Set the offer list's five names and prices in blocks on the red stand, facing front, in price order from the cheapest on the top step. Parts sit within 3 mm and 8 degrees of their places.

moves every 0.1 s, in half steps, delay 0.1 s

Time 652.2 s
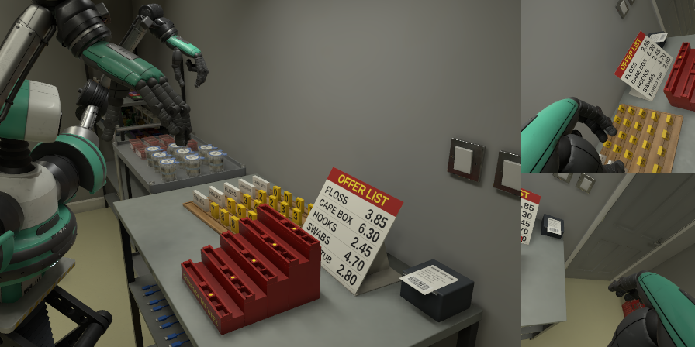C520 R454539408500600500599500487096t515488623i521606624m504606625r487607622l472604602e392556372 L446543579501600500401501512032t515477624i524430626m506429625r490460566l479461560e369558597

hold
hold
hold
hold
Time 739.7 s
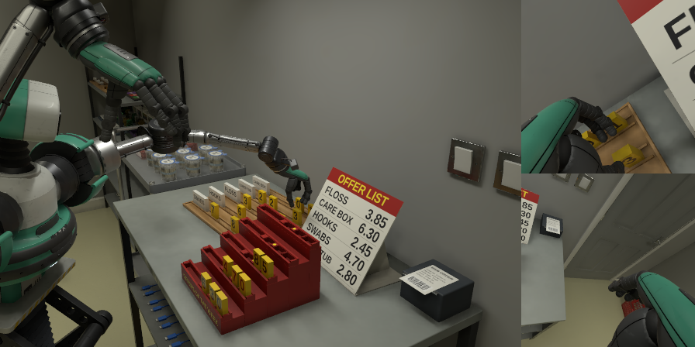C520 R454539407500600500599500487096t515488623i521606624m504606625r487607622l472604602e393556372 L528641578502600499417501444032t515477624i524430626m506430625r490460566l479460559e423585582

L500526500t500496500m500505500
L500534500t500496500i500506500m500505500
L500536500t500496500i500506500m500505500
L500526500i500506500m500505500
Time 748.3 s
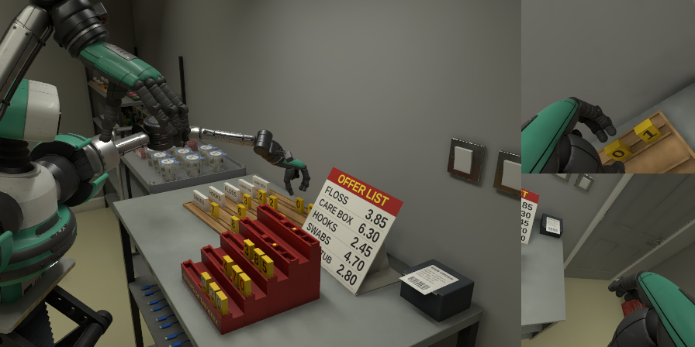C520 R454539407500600500599500487096t515488623i521606624m504606625r487607622l472604602e393556372 L530637596510599506418512445033t515477624i523429625m506430625r490459567l479460559e420585585

L511522528
L505512511
L502504504
hold
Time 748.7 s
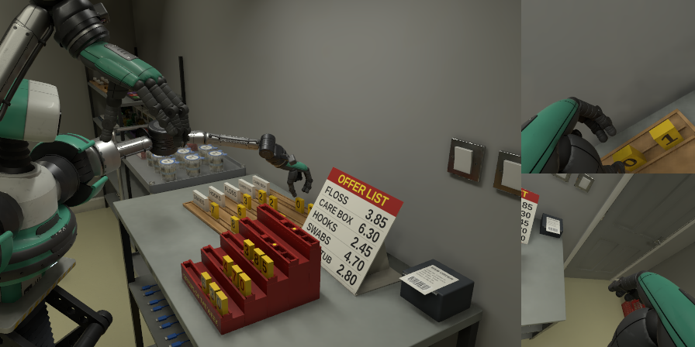C520 R454539407499600500599500487096t515488623i521606624m504606625r487607622l472604602e393556372 L532641601511599506418512445033t515477624i523429625m506430625r490459566l479460559e422587584

hold
L501512497t500497500i500502500m500503500
L501526497t500495500i500504500m500505500
L500536500m500505500
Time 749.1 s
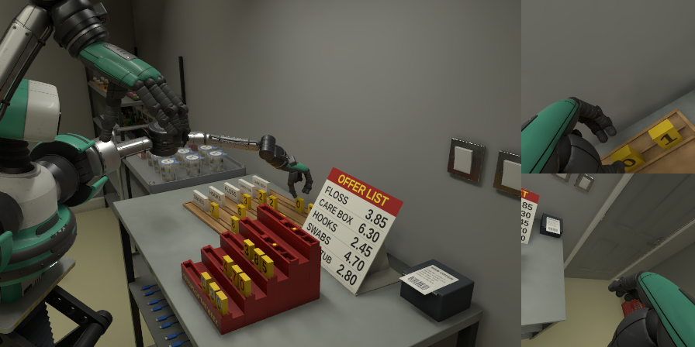C520 R454539407499600500599500487096t515488623i521606624m504606625r487607622l472604602e393556372 L532644601511599506418512445028t515475624i523431625m506432625r490459566l479460559e422588583

L500534500t500496500i500504500m500505500
L500524500t500496500i500504500m500505500
L500514500t500496500i500504500m500505500
Lt500496500i500504500m500505500
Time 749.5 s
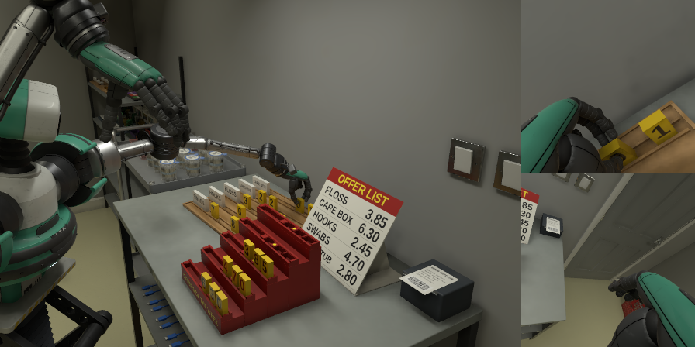C520 R454539407499600500599501487096t515488623i521606624m504606625r487607622l472604602e393556372 L532649601511599506418512445017t515470624i523436625m506439625r490459566l479460559e423590583

Lt500496500i500504500m500505500
Lt500496500i500504500m500505500
L498500501t500501500i500504500m500500499
Li500504500
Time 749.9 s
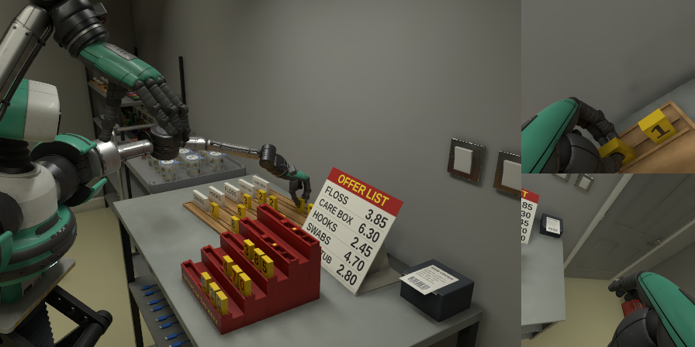C520 R454539407499600500599500487096t515488623i521606624m504606625r487607622l472604602e393556372 L532649601511599506418513445012t516468625i524441625m506442626r490459566l479460559e423590583

Lt500498499i500501500m500502499
L500498500t500491498i500501499m500505499r500500499
L500486500t501486496i499503498m500507498r500500497l500500498
L498474496t501483495i499506498m500507497
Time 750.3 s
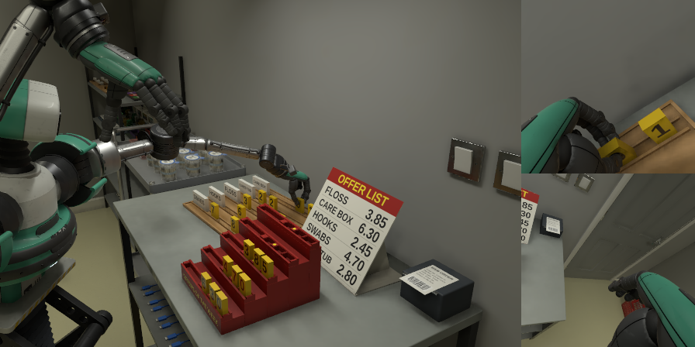C520 R454540407499600500599501487096t515488623i521606624m504606625r487607622l472604602e393556372 L532649601511599506418512445010t516467624i524441625m506443625r490459565l479460559e423590583

L494464483t501485495m499508496r500500497l501500497
L490458465r500500497
L485456439r500500497l501499498e487474510
L480454419t500486496r500500497l500500498e485472509
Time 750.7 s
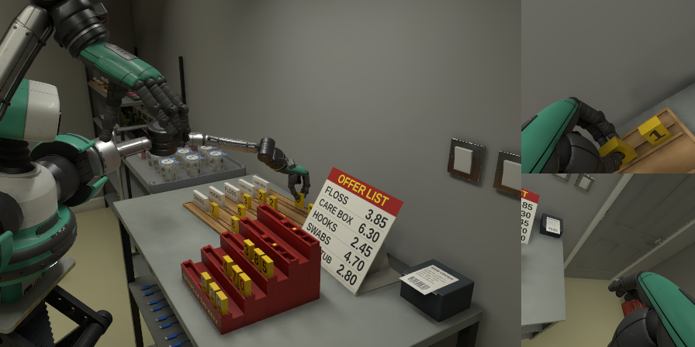C520 R454539407499600500599501487096t515488623i521606624m504606625r487607622l472604602e393556372 L530641594511599506418513445009t516466624i524441625m506443625r490460562l479460556e420586585

L479452404500502500500e491472504
L481452398r500500497l500500498e498474496
L484454395499502503500e507474488
L486452394499502503500r500499497l500499498e513474481
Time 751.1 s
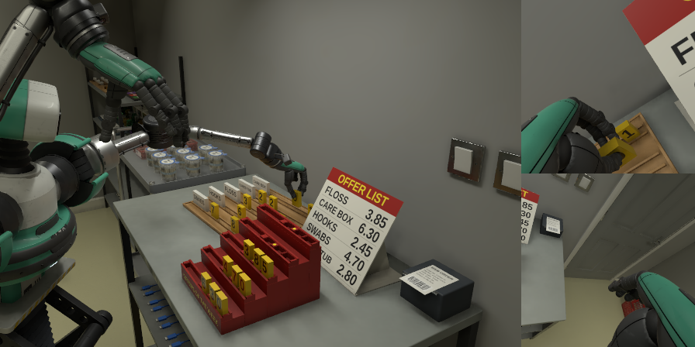C520 R454540407499600500599501487096t515488623i521606624m504606625r487607622l472604602e393556372 L526631574511599506417513445010t516467624i524442625m506443625r490460559l479460553e419581585

L486452394e517472474
L486454394498504501500
L486456394r500499499l500499499
L487456393499502503500
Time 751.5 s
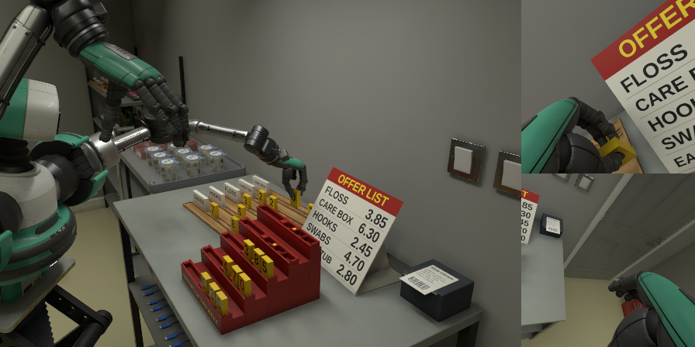C520 R454539407499600500599500487096t515488623i521606624m504606625r487607622l472604602e392556372 L523621551511599505416512447010t516467624i524442625m506443625r490459557l478459552e423576579

L487456393499502503500e528470451
L487458391499504503500r499499499e523466450
L485458392
L485460392501504502500
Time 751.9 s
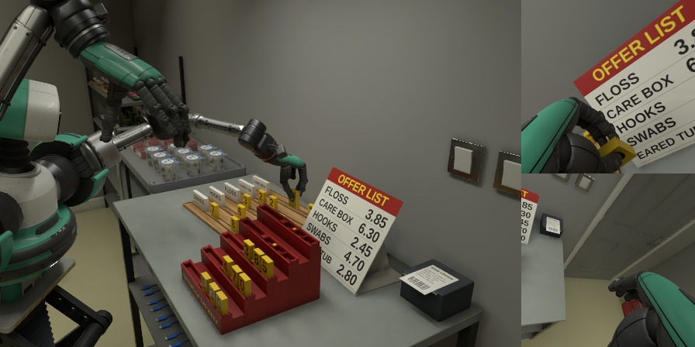C520 R454540407499600500599501487096t515488623i521606624m504606625r487607622l472604602e393556372 L520613529510599505415511449010t516467624i524442625m506443625r490458556l478458551e429570569

L487462391
L486470390498502501500
L485480388498504501500e521484428
L482490387e518486425
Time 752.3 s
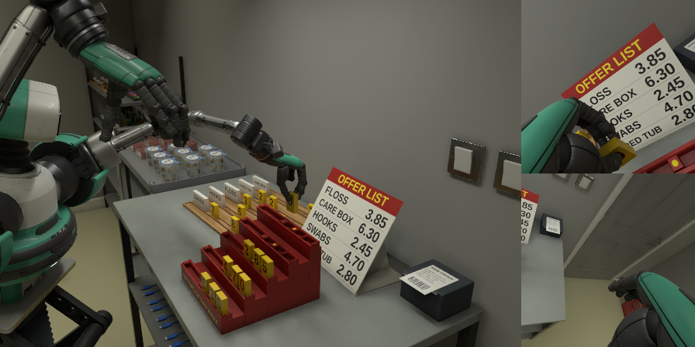C520 R454539407499600500599500487096t515488623i521606624m504606625r487607622l472604602e393556372 L517606506509599504414510451010t516467624i524442625m506443625r490457556l478458551e434566554

L480502388498504501500e517492423
L482514391e516500422
L488528404
L493534419
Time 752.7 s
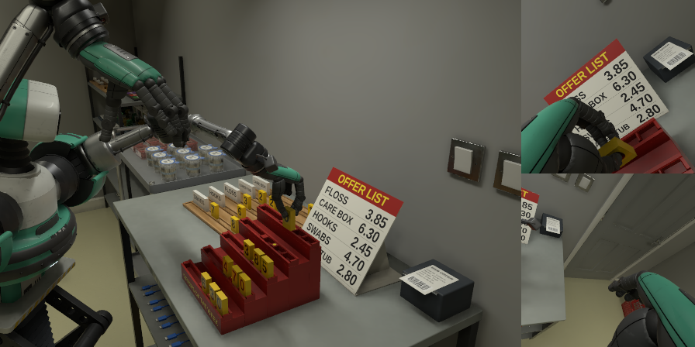C520 R454539407500600500599500487096t515488623i521606624m504606625r487607622l472604602e392556372 L514609483508600504413509452009t516467624i524442625m506443625r490457556l478458551e437566538

L496534444
L496526469
L499514487
hold
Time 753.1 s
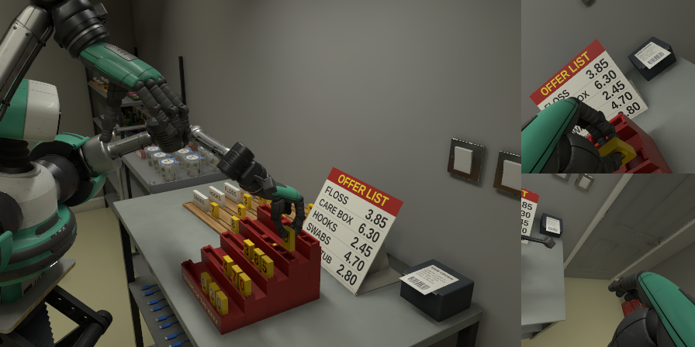C520 R454540407499600500599501487096t515488623i521606624m504606625r487607622l472604602e393556372 L513614475508600504413509452009t516467624i524442625m506443625r490457556l478458551e438569531

hold
hold
L500504500501508502500
L502508499501512502500
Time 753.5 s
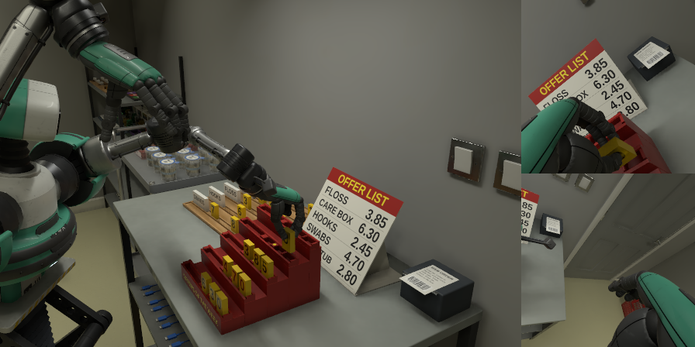C520 R454539407499600500599500487096t515488623i521606624m504606625r487607622l472604602e393556372 L513615475508600504412509454009t516467624i524442625m506443625r490457556l478458551e438569532

L503508501501510502500
L501508502
L500514500
L500518500
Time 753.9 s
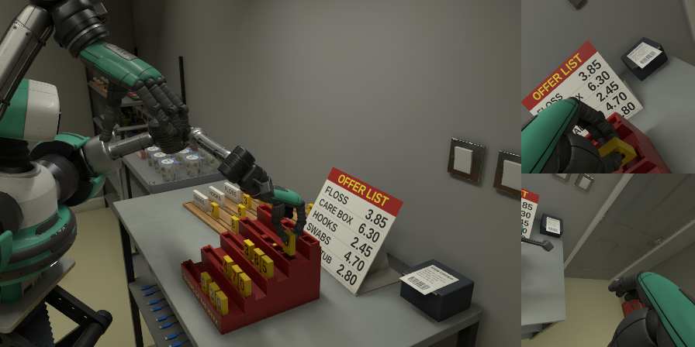C520 R454539407499600500599500487096t515488623i521606624m504606625r487607622l472604602e393556372 L514617475508600504410509458009t516467624i524442625m506443625r490457556l478458551e439570533

L500520500
L498518501
L498514501e502498499
L500510500
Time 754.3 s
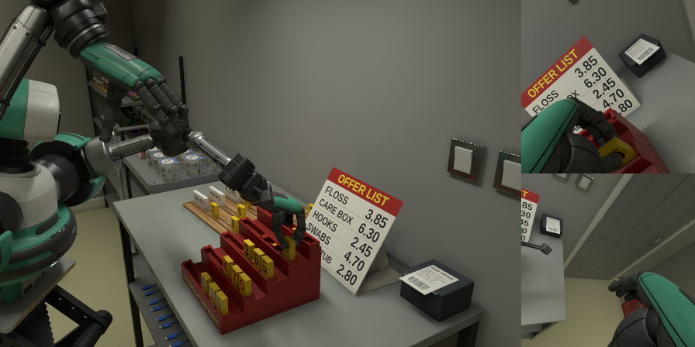C520 R454539407499600500599501487096t515488623i521606624m504606625r487607622l472604602e392556372 L514621475507600504410508458009t516467624i524442625m506443625r490457556l478458551e439571533

hold
hold
hold
L500500500t499490497i499505498m500506497
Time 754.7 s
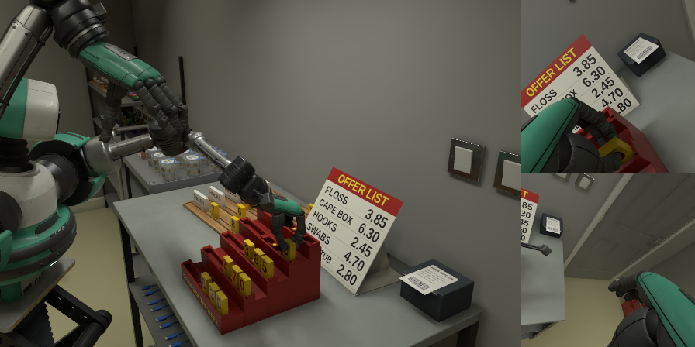C520 R454540407499600500599501487096t515488623i521606624m504606625r487607622l472604602e392556372 L514622475508600504410508458009t516467624i524442625m506443625r490457556l478458551e439571533

L498502501t500497499i500502499m500502499
Lt500501500i500499500m500499500
Lt500501500i500498500m500498500
L500498500t500501500i500498500m500498500
